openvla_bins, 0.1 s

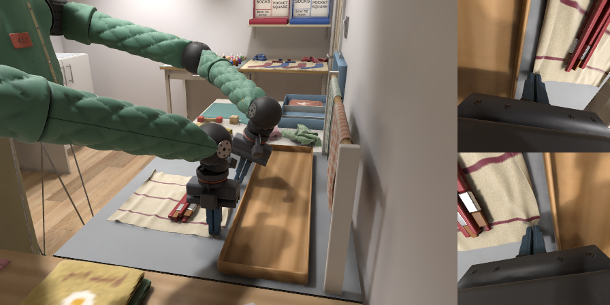R -32 175 843, 2 93 38, 97 7 -23, 3. L 30 72 1057, -32 85 42, -92 -38 7, 2. Base. Camera 494, -1 -93 -38

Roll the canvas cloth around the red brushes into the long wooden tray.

127 128 128 128 128 128 7 128 128 128 128 128 128 13 128 128 128
